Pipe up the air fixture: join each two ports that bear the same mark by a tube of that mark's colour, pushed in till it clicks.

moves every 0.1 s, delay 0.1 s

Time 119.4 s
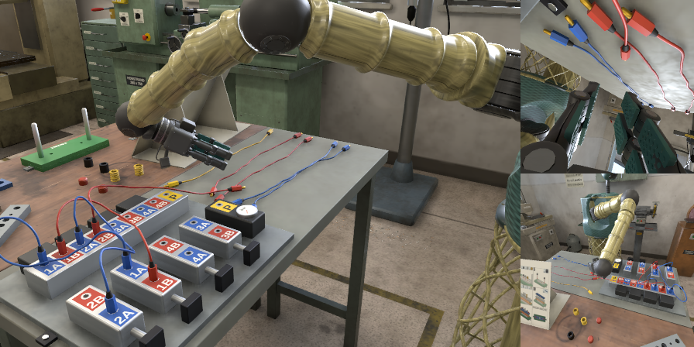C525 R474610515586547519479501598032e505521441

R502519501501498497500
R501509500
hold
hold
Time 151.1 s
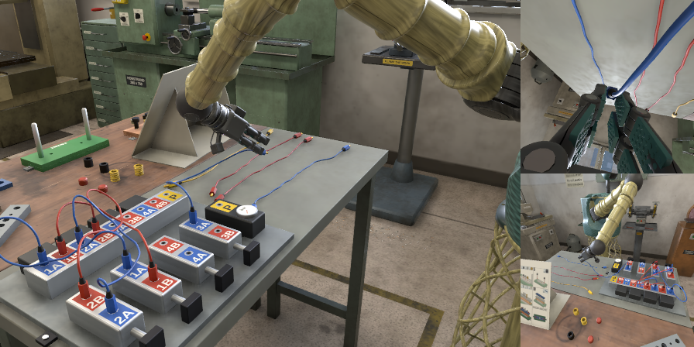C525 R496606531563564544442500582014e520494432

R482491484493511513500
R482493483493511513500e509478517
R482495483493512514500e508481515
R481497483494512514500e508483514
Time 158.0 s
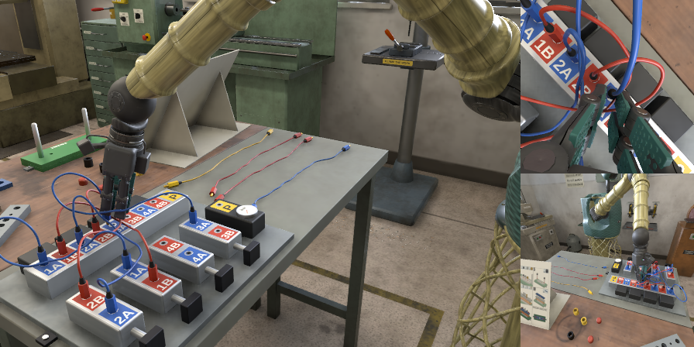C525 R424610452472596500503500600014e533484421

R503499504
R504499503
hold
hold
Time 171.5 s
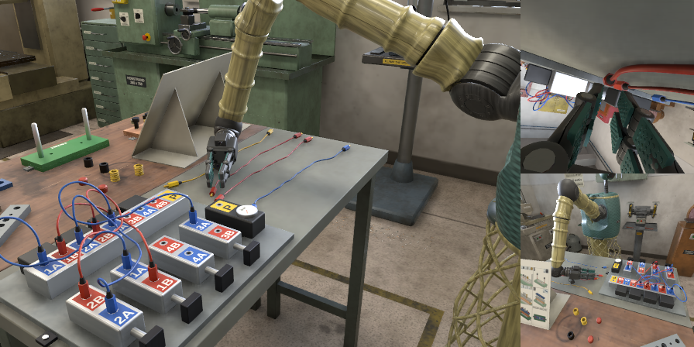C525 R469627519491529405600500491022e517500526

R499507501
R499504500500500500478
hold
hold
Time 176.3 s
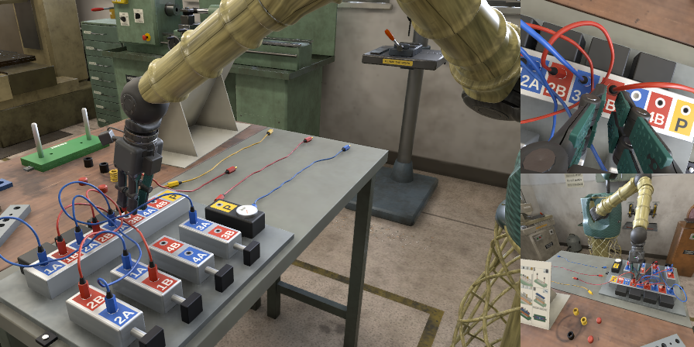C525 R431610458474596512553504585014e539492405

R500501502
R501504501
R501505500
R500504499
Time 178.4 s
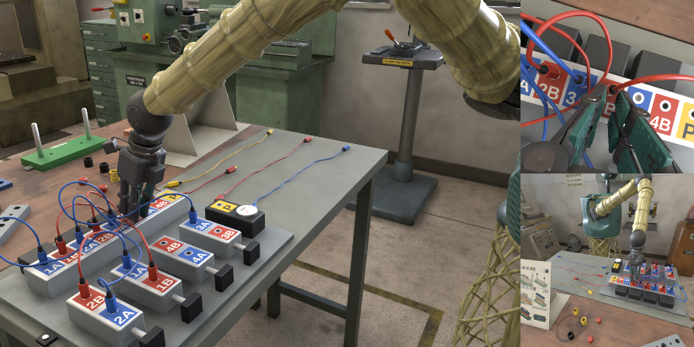C525 R431615458471595513553504585014e537495405

R500499500e498499503
R500498500
R500497500
hold
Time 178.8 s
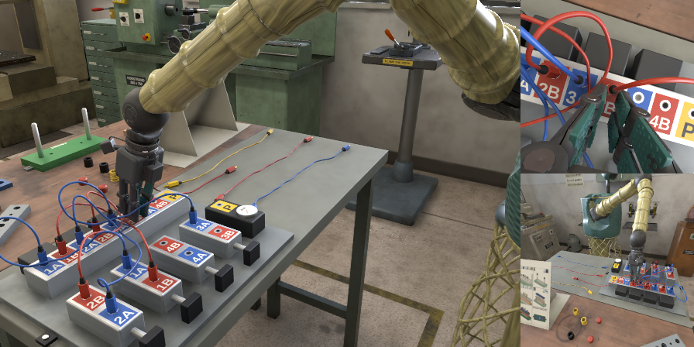C525 R431615459474596512553504585014e537495405

hold
R500497500500500501510
R500497500500500501507
R501498500
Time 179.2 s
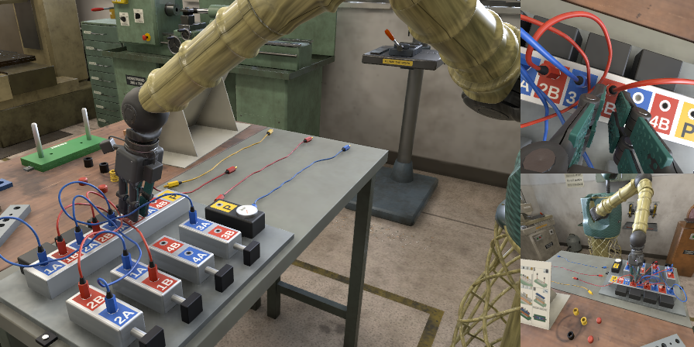C525 R431614459474596512553504585022e537494406

hold
R502494498
R505482496
R508470495
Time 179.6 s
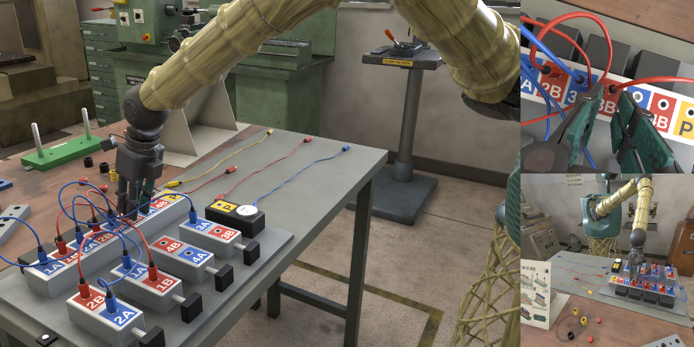C525 R431612458474596512553504585022e537493406

R510463495e519483494
R511467500499498498500e516483499
R512477507497496496500
R513487519496493493500
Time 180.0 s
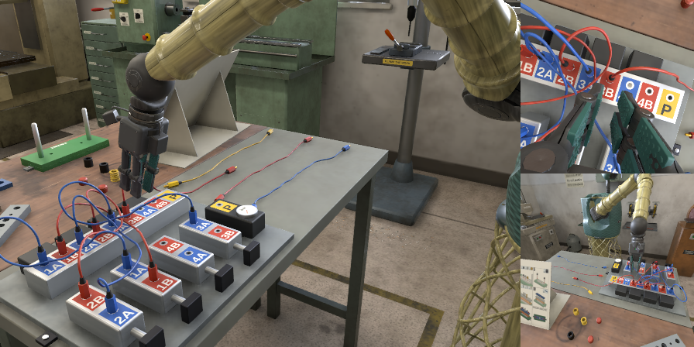C525 R436598457475596510551504586022e545486404

R514494527495489490500
R515497530495487488500
R514499529495486487500e482489538
R514500529496486487510e481495535
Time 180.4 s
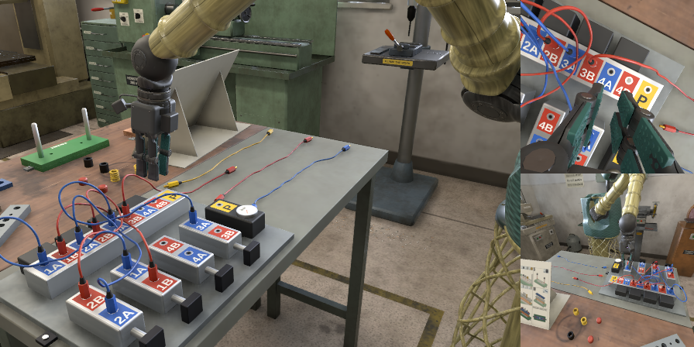C525 R442595469489599501537504593022e541477419

R513501531496487487500e481498534
R513501532497487487500e481502532
R512502531498487487500e482505529
R512503529498487487500e482508525
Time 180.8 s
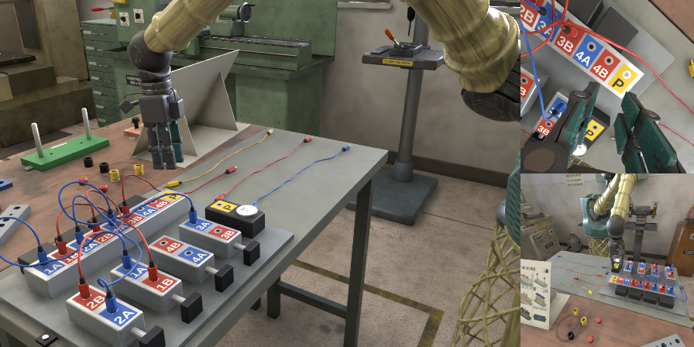C525 R447596481506600495521504598032e533475433

R511502529499486487500
R511502529500486487500
R511503529501487486500
R511503528501487486500
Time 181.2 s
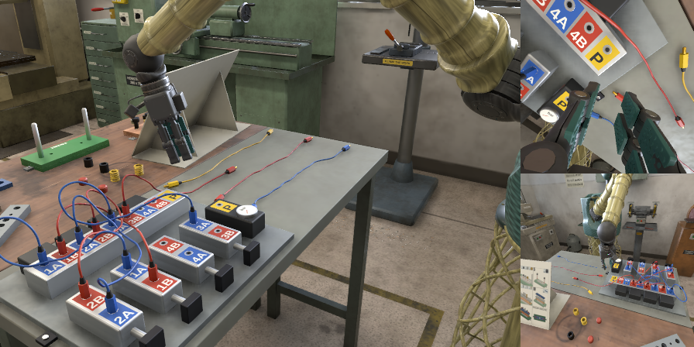C525 R453597495529596498498503600032e526479444

R511504528502487487500
R511503528503487487500e486518505
R511503527503486487500e487519502
R510504527504486488500e488519500
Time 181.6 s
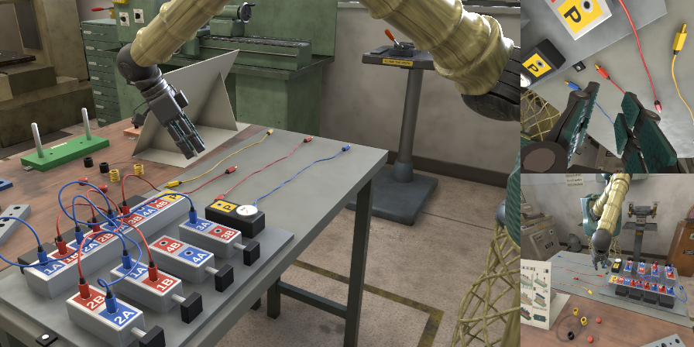C525 R457599508548587508479502598032e519486449

R511504527505487488500e489519498
R511504527505487488500e490520496
R511504526506486488500
R511504525507486488500
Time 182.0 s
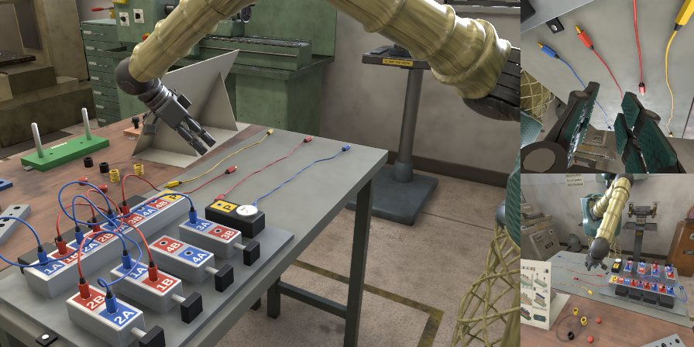C525 R461601519559578522462502593032e514494449

R511505525507486488500
R511506525508486489500
R511508524508487490500
R511509523509487490500
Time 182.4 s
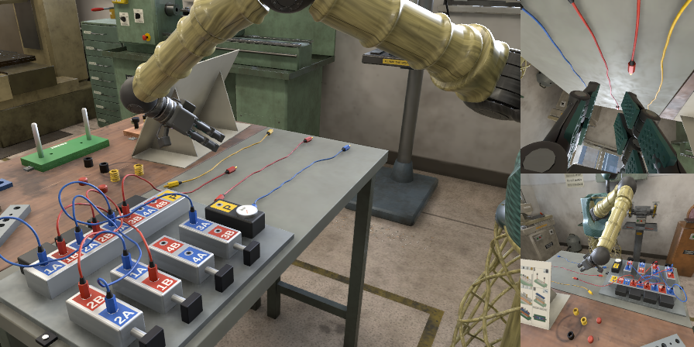C525 R466603531565561545442501581032e511503445

R511511522509486490500
R510515520510486491500
R509519517510487492500e497536473
R508523512508489494500
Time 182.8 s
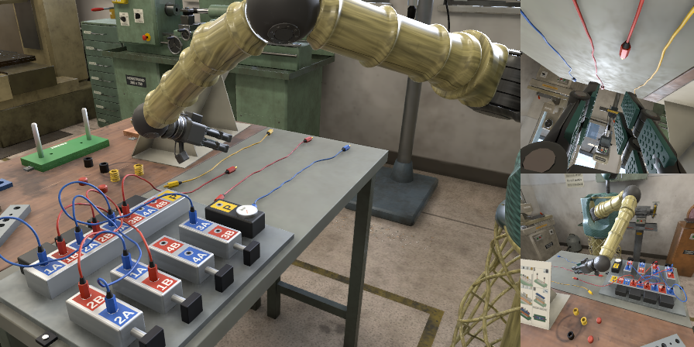C525 R471609541562544565427501569032e509514437

R504525504506492496500
R502520500503496498500
R500509499
R501501500
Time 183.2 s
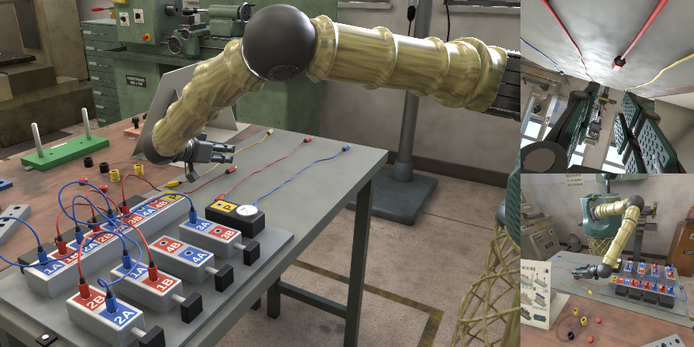C525 R472618543558536574421501561032e507527430

hold
hold
hold
R502506502500499500490
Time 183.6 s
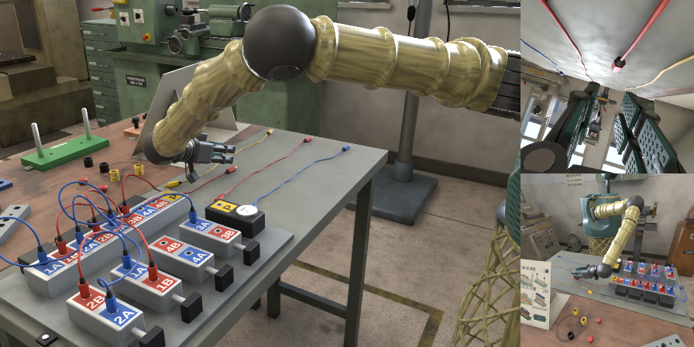C525 R472618543557536574421501561032e507527430

R504513505
R504517505501499501500
R503517503
R502515501500499500500
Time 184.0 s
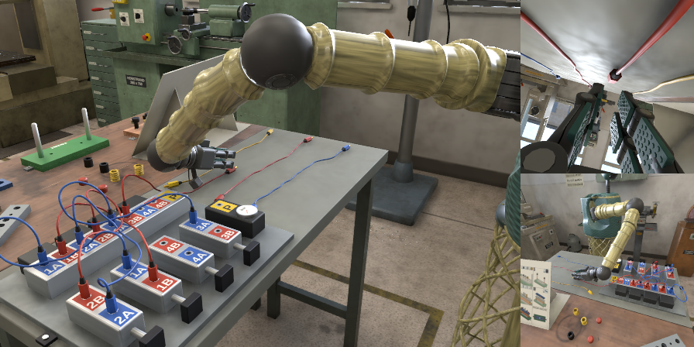C525 R473624545556536575420500560022e506531431

R501512500
R501508500
hold
R501501500500500500479
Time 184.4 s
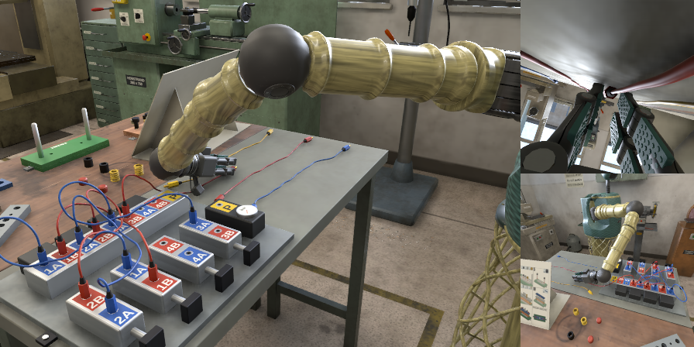C525 R473629545556536575420500560022e505535431

hold
hold
R501501499
hold
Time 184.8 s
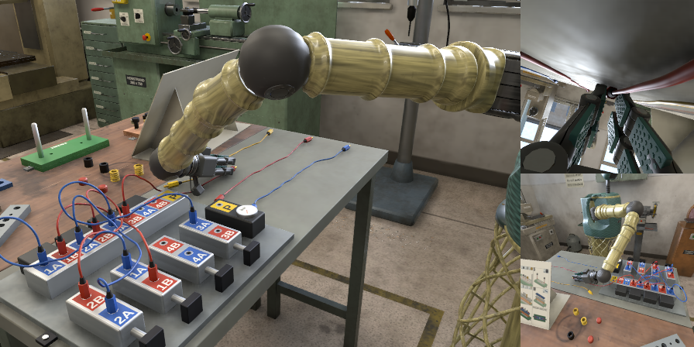C525 R473629545556535575420500560014e505535431

hold
R502490496498500501500
R503478493497501502500
R504467492493503505500
R505464493489504509500e512444511
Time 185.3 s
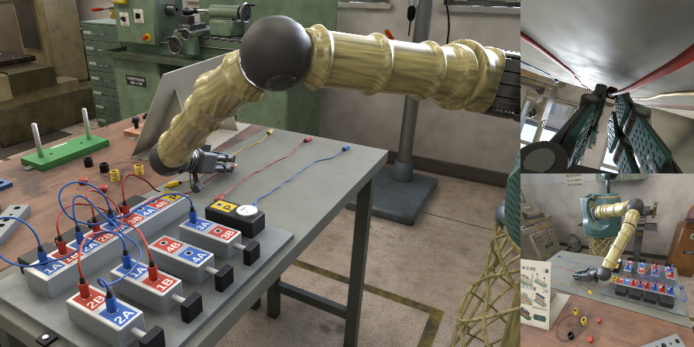C525 R473625544555538574420500560014e507529431

R506467494487505511500
R506470493487506511500
R506471490487506511500
R506473487487506512500
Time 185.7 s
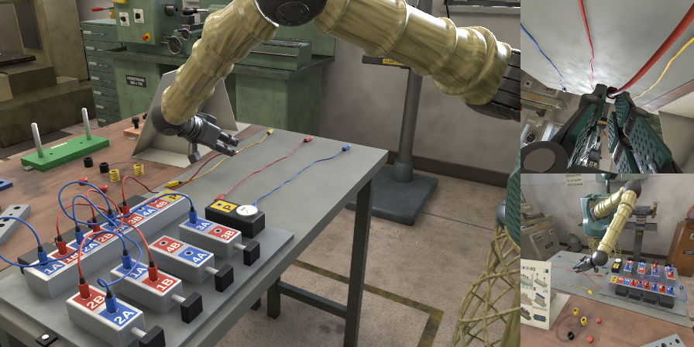C525 R476610541553559562424499565014e513504437

R508475484488506512500
R509477481488506512500
R509481478488507512500
R510484476488507512500
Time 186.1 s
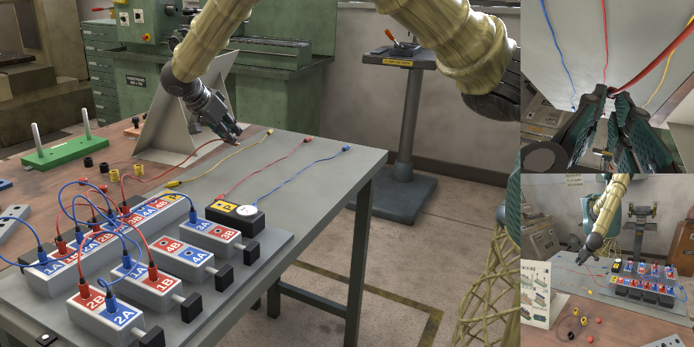C525 R479600534545578545430499572014e524480446

R510487473489508513500e530462514
R511489470490508513500e530466511
R511493468490509513500e530469511
R511496467490509513500
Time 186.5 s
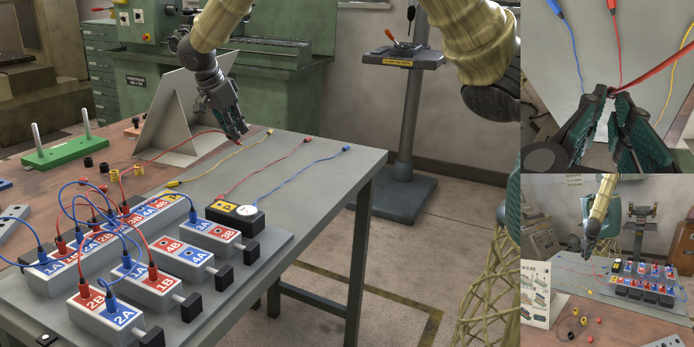C525 R483594523532591526439498579014e537463452

R511498467491510513500
R512499466492511513500
R512501464493511512500
R512502463494512512500
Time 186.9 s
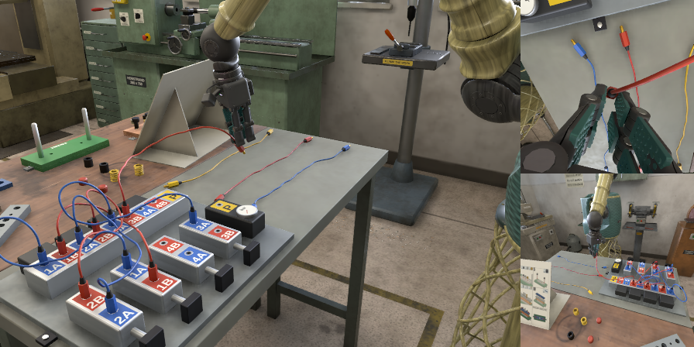C525 R487593510518598512451498587014e551451456

R510502462495513512500e526485498
R509502461495513512500e525487495
R508502460496513512500
R506502461497514511500
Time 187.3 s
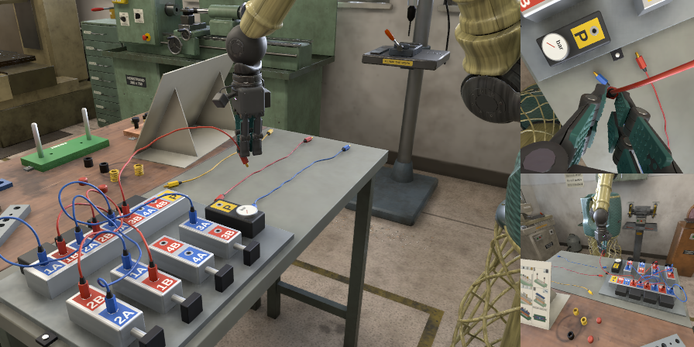C525 R492595494500600502468498595014e562445455

R504503460498515510500
R502503460498515510500
R498503460499516510500
R494504461500516509500
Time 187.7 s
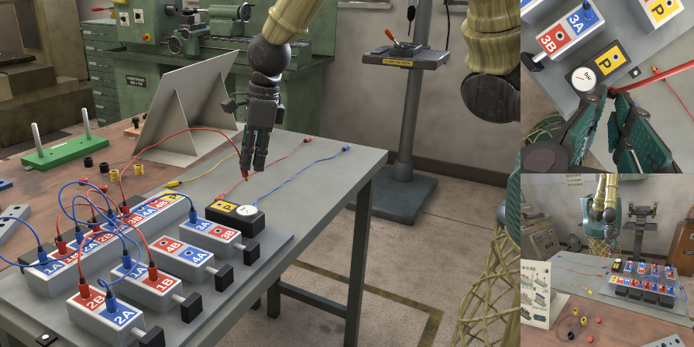C525 R494596474482598501493498600014e571442448

R488506462500516508500
R483508463500515508500
R480511464501513507500e501523449
R480515466501511506500e498528448
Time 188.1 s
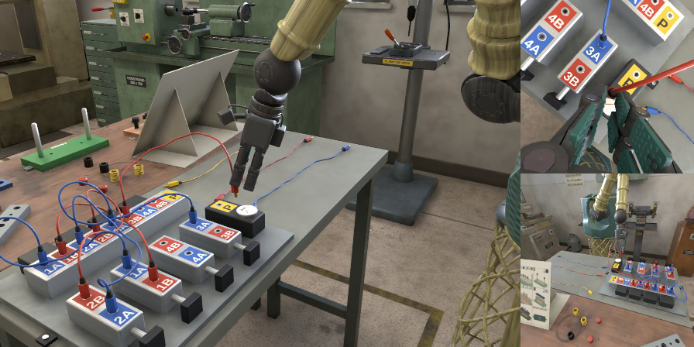C525 R489599457470595507517498598014e574447430

R485518472
R490518483
R495511494
R499503499
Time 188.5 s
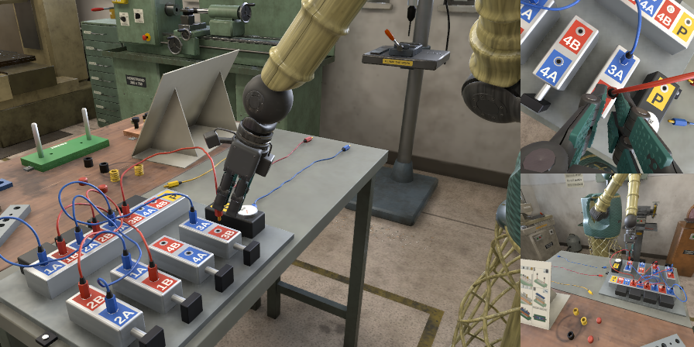C525 R483605446466593512527498596014e571457414

R501499500500500500500
R501499500
hold
hold
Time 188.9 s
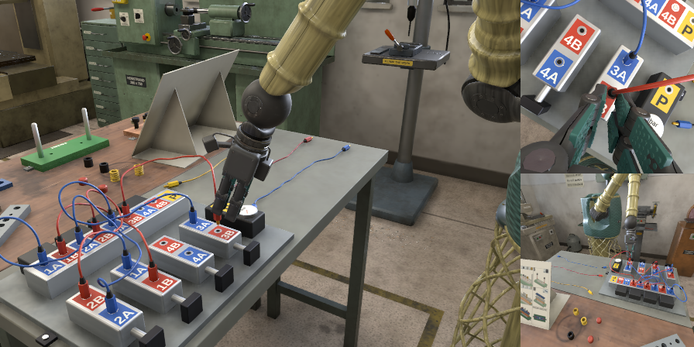C525 R482607445466593511527498596014e570457414

hold
hold
R500503499
R500507500
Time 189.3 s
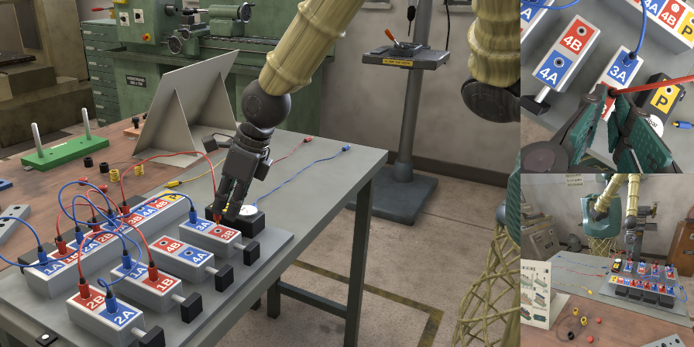C525 R482607445466593511527498596014e570457414

R500508500
R500506500
R501505499
R501505499
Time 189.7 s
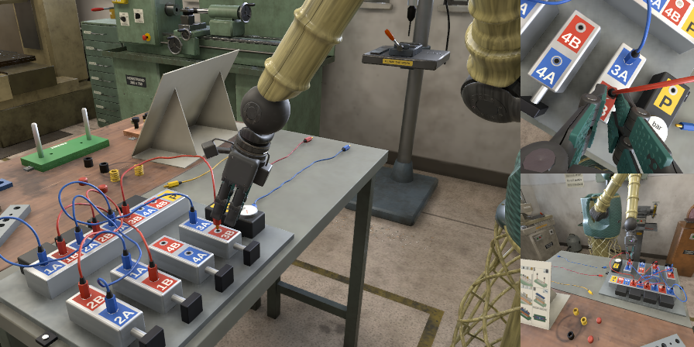C525 R481610445466593511527498596014e567458416

R500505500
R500504501
R501503500
hold
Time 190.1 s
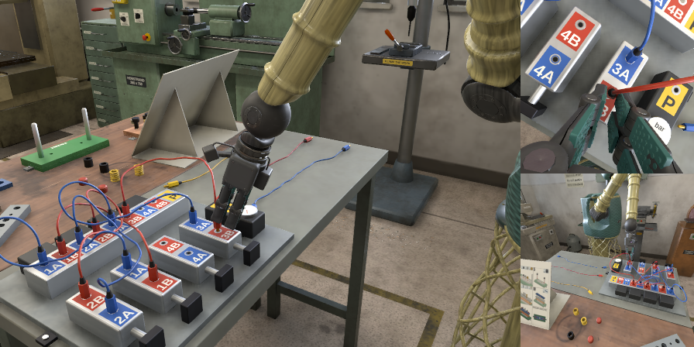C525 R482612445465593512527498596014e565458417

R500503500
hold
hold
R500507500
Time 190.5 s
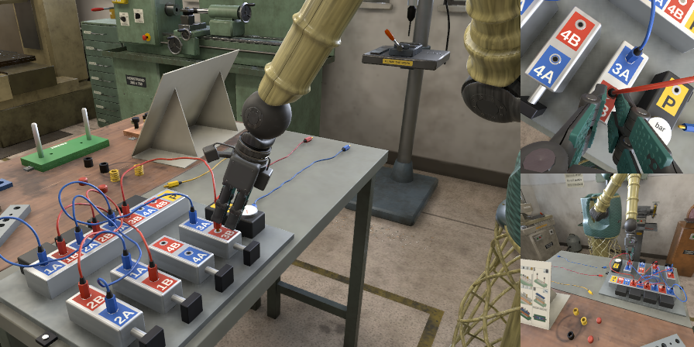C525 R482612445465593512527498596014e565458418

R500511500
R500513500
R500515500
R500518500499500498500
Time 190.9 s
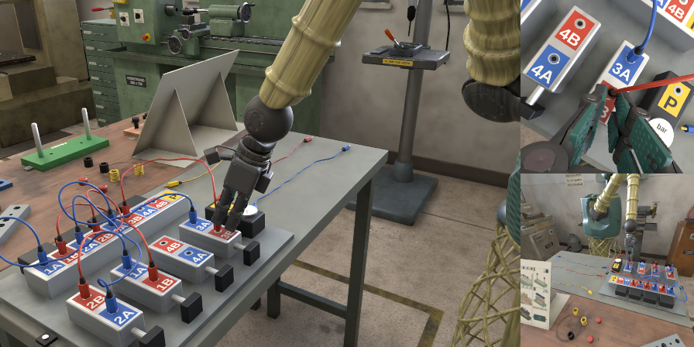C525 R482613445464592512527498596014e563458420

R499521500
hold
hold
R499511500
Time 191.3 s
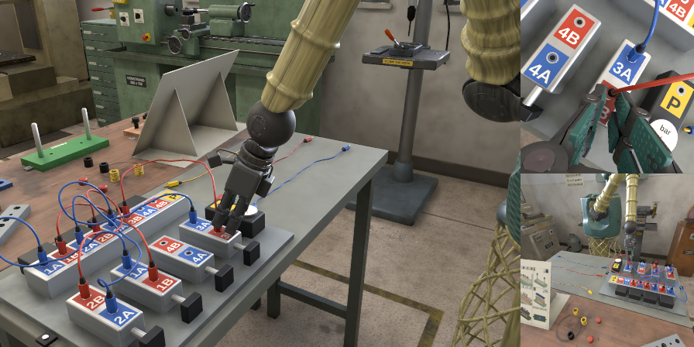C525 R482615445462592512527498596014e560457424

R500506500
R500502500
R501498500
R501497500
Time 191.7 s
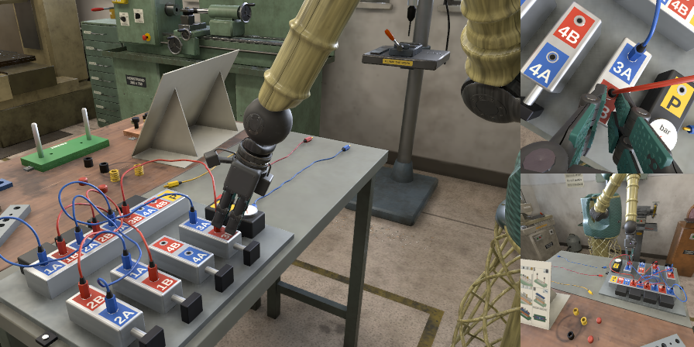C525 R482615445465593511527499596014e562458422

R501496500
hold
hold
R501496500500500501510
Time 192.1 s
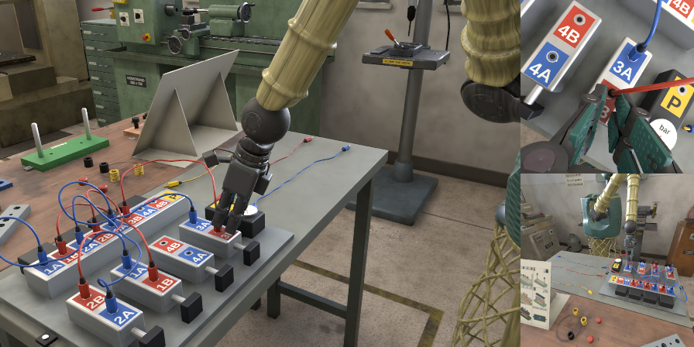C525 R482615445466593511527499596014e562458420

R501496500500500501507
R501497500501500500500
hold
hold
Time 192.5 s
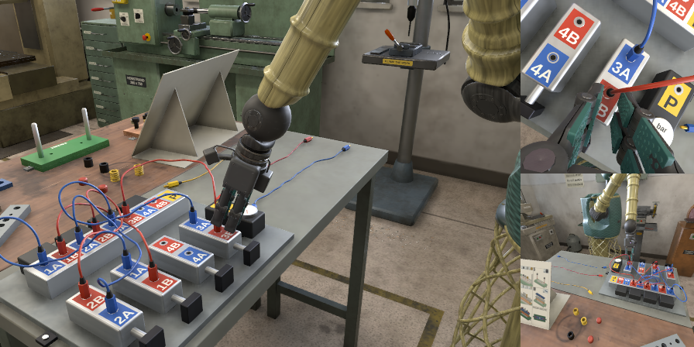C525 R482613445466593511527498596022e563458420

R501501500e497497509
Re495495514
hold
Re496496510
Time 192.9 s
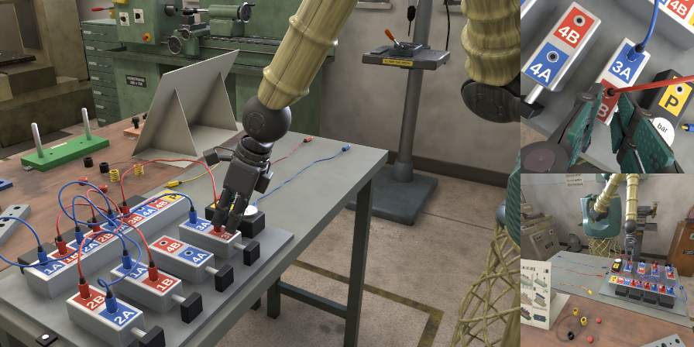C525 R482614445466593511527498596022e562457422

hold
Re497497510
hold
R501495499e502495506
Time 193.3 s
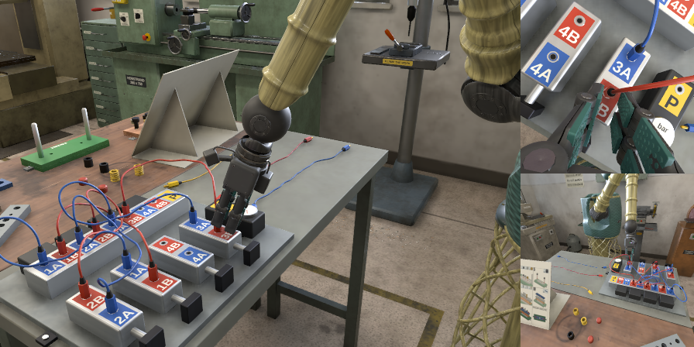C525 R482614445466593511527498596022e561456426

R504484498e514490502
R509471498e529485497
R513458497
R514453496500501499500
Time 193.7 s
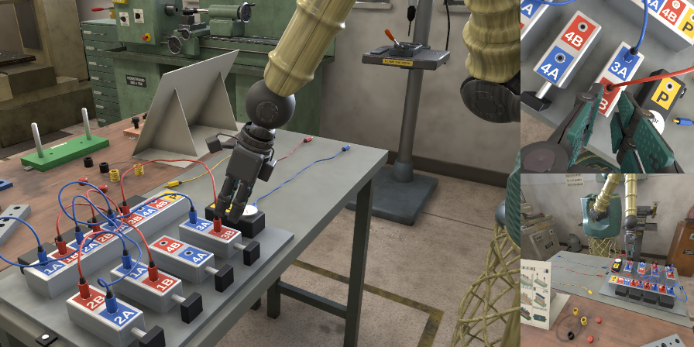C525 R484605445466593511527498596022e567452426

R512458497499504496500
R509469501498507493500
R506482507496509489500
R505492513495511487500
